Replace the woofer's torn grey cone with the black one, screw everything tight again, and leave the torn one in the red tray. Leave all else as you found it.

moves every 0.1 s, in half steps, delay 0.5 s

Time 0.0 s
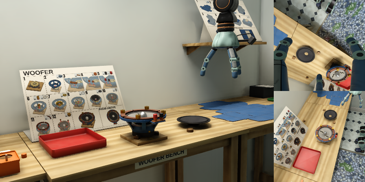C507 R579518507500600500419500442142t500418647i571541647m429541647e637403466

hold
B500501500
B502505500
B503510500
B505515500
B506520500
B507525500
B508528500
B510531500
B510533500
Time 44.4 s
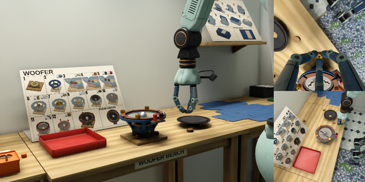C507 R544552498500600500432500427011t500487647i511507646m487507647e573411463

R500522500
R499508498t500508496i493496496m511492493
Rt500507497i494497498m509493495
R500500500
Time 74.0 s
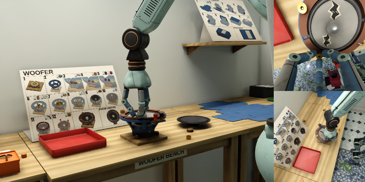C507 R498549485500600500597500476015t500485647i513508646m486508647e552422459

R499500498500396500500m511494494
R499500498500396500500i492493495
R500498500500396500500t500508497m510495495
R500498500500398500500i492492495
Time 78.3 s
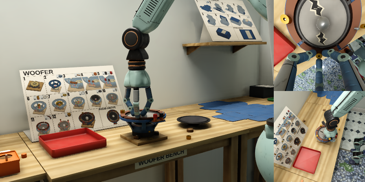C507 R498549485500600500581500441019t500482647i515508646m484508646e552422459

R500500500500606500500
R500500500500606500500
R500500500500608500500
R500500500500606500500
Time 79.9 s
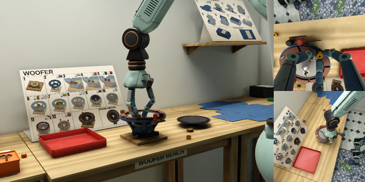C507 R498549485500600500401500516022t500481647i517510646m484509646e552421459

R500500500500604500500
R500500500501608502500
R500500500501606502500
R500500500500606500500
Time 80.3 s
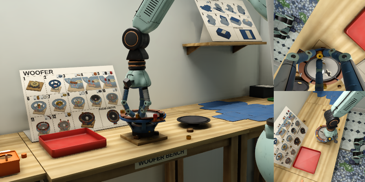C507 R498549485500600500445500583022t500481647i517510646m484509646e552421459

R500500500498608501500
R500500500500606500500
R500500500500606500500
R500500500500606500500
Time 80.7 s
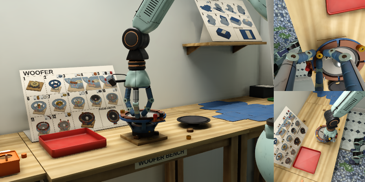C507 R498549485500600500522500597022t500481647i517510646m484509646e552421459

R500500500500598500500
R500500500501562502500
hold
R500500500500502500500
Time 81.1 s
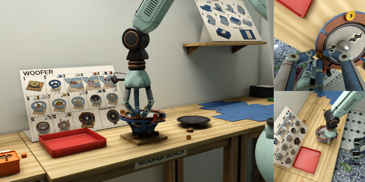C507 R498549485500600500586500550022t500481647i517510646m484509646e552422459

hold
Rt500505500i496498500m504498500
hold
Rt500505500i496498500
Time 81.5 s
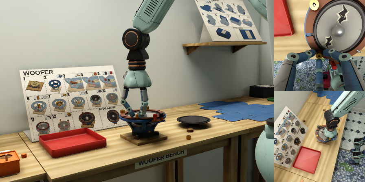C507 R498549485500600500600500495022t500481647i517510646m484509646e552421459

Rt500501500i496497500m504498500
R500500500500494500500i496497500m500501500
R500500500500456500500t500502499i499499499m501499499
R500500500500414500500t500506497i495497497m505497497
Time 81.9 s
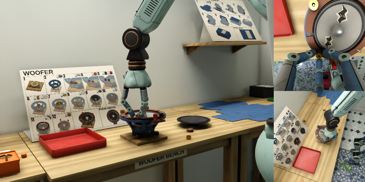C507 R498549485500600500600500495019t500483647i515509647m485508646e552421459

R500500500500396500500t500509496i492495495m510494495
R499500498500392500500t500510495i490493493m511494494
R500500500502394499500i491492494
R500498500502392499500t500509496m509494495
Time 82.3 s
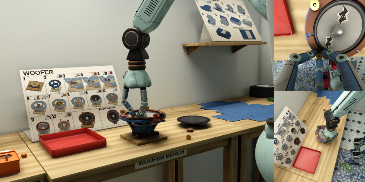C507 R498549485500600500600500502014t500484647i512507647m487508647e552421459

R500498500500392500500
R500500500499392498500
R500498500499394498500
R500498500500394500500
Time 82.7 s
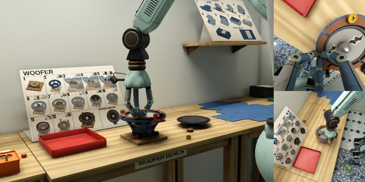C507 R498549485500600500570500571011t500486646i511508646m488507646e552421459

R500500500500394500500
R500500500500394500500
R500498500500392500500i492491495
R500498500500392500500
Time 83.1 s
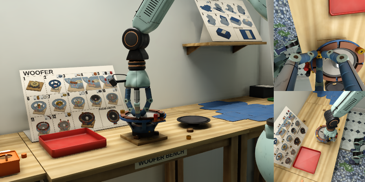C507 R498549485500600500496500600011t500486646i511508646m488507646e552422459

R500500500500394500500
R500500500500394500500
R500500500502392499500
R500500500502394499500
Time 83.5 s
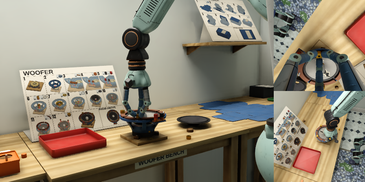C507 R498549485500600500424500565011t500486646i511508646m488507646e552422459

R500498500500392500500
R500498500500392500500
R500500500500394500500
R500500500502394499500
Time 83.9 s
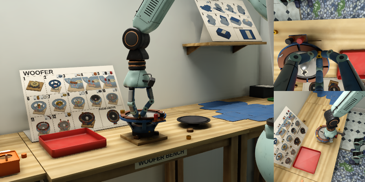C507 R498549485500600500400500490011t500486647i511507646m489507646e552421459

R500500500502394499500
R500500500500392500500
R500500500500394500500
R500500500500396500500
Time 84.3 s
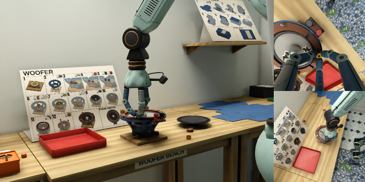C507 R498549485500600500439500421011t500486647i511507646m489507646e552421459

R500500500502392499500
R500500500502400499500i491491494m507494496
R500500500500438500500
hold
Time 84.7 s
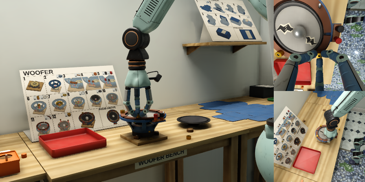C507 R498549485500600500516500401011t500486647i512507646m489507646e552421459

Rt500508497i493492495m506495497
R498498501500500500500t500507497i494494496m504496498
hold
R500500500
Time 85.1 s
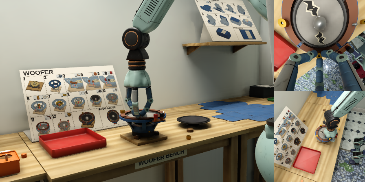C507 R498549485500600500579500438011t500486647i512506646m489507646e552421459

hold
Rt500506497i496495497m503497498
Rt500502499i499498499m501499499
Rt500499500i501501500m499501500
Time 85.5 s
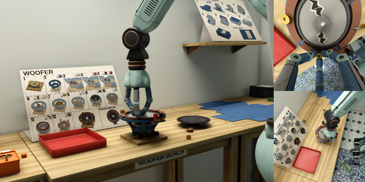C507 R498549485500600500581500441012t500485647i512506646m489507646e552421459

Rt500497500i503502500m497502500
Rt500496500i504502500m496502500
hold
Ri502501500
Ri501501500
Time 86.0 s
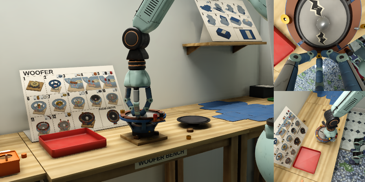C507 R498549485500600500581500441012t500485647i512506646m488507646e552421459

R500500500500506500500
R500500500500536500500
R500500500500570500500m499500500
R500500500500584500500
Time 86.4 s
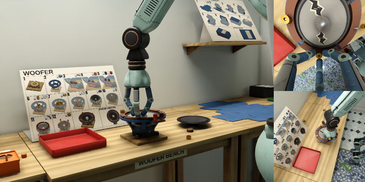C507 R498549485500600500581500441020t500481647i516508646m485509646e552421459

R500500500500580500500
R500500500500550500500
R500500500500518500500
hold
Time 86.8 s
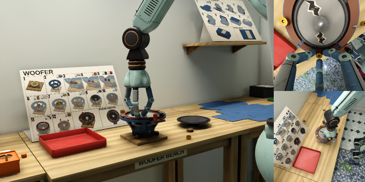C507 R498549485500600500573500432022t500480647i516509646m484509646e552421459

hold
Rt500506499i496498500m503498500
hold
Rt500506499i496498500m504498500
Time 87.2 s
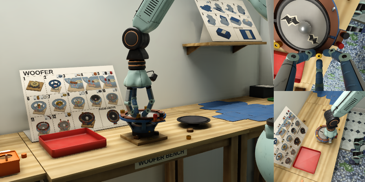C507 R498549485500600500528500404022t500480647i517509646m483509646e552421459

Rt500502500i496498500m504498500
Rt500499500i496498500m504498500
Rt500501499i498499499m501499499
Rt500505498i495497497m505497497
Rt500509496i491495494m509495495
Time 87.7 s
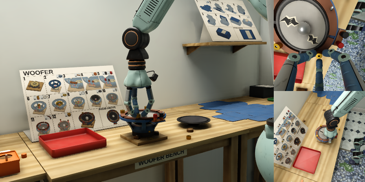C507 R498549485500600500527500404017t500484647i514508647m485508646e552421459

R500500500500480500500t500510496i490494494m510494494
R500500500500446500500
R500500500500422500500
R500500500500412500500
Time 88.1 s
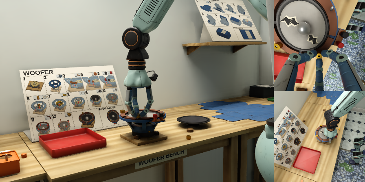C507 R498549485500600500527500404014t500484647i512507647m487507647e552421459

R500500500500432500500
R499500498500468500500
hold
hold
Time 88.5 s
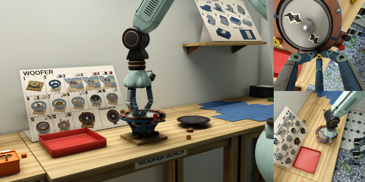C507 R498549485500600500545500411011t500486646i511506646m487507646e552421459

R500486500
R506470501500506500500
R527458514500534500500
R556458529500566500500
